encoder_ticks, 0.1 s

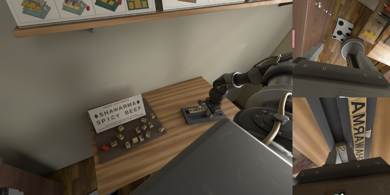R joints 74 82 -124 84 -44 -4 -151, 278 -686 37, -5 -11 -99, 90 -43 1, 29. L joints -59 141 26 128 -42 -4 163, 399 344 204, 0 0 -100, 0 -100 0, 110. Torso joints 848. Base. Head -35 47. Camera 115 -46 744, 56 -39 -73, -57 -82 0
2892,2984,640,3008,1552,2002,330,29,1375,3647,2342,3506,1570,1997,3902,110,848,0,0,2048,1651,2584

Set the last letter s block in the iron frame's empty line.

2892,2981,640,3003,1547,2009,330,39,1375,3647,2342,3506,1570,1997,3902,110,848,0,0,2048,1651,2584
